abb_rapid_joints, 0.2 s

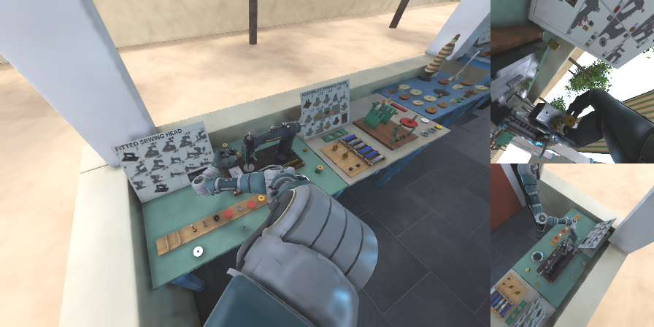R joints 20 42 -45 75 -37 -104 22, 435 -510 188, -50 -87 0, 87 -50 -1, 19, tips 15 29 124, 23 63 125, 6 64 125, -10 43 57, -22 42 51. Torso joints 840. Base. Head -57 50. Camera 95 -69 797, 35 -53 -77, -84 -55 0
MoveAbsJ [20.3,41.6,-45.4,75.0,-36.9,-103.7,22.5], vmax, fine, tool0;
g_MoveTo 19.1;
Set_thumb [14.9,29.4,124.2];
Set_index [23.4,63.3,125.2];
Set_middle [6.1,63.7,124.8];
Set_ring [-9.9,42.7,56.6];
Set_little [-21.7,41.7,51.3];
Set_torso [840.4];
Set_base [0.0,0.0,0.0];
Set_head [-56.7,50.1];

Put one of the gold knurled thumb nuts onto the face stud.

MoveAbsJ [18.3,40.1,-41.3,75.1,-40.0,-102.4,20.7], vmax, fine, tool0;
g_MoveTo 4.3;
Set_thumb [14.9,38.4,122.2];
Set_index [22.5,58.8,124.2];
Set_middle [6.1,60.4,124.1];
Set_ring [-10.0,42.8,55.9];
Set_little [-21.6,42.2,50.7];
Set_base [0.0,0.1,0.0];
